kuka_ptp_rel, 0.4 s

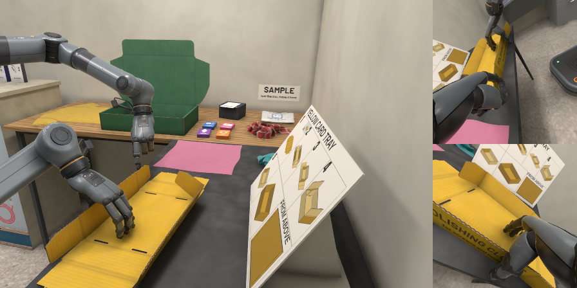R joints 22 13 -52 104 -10 -100 77, 507 -21 20, -2 0 -100, 92 -38 -2, 87, tips 18 -3 124, 28 100 125, 6 101 124, -17 101 121. L joints 60 80 -73 102 114 -53 -55, 534 288 56, -3 13 -99, -21 97 14, 0, tips 36 -77 95, 30 -110 120, 6 -40 65, -13 -37 59. Torso joints 633. Base. Camera 721 -630 444, 7 93 -35, 100 -7 1

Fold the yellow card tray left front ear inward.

R: GRIP(84.6)
L: PTP_REL {A1 2.20, A2 -6.30, A3 -0.15, A4 -7.39, A5 0.42, A6 -2.80, A7 -2.51}
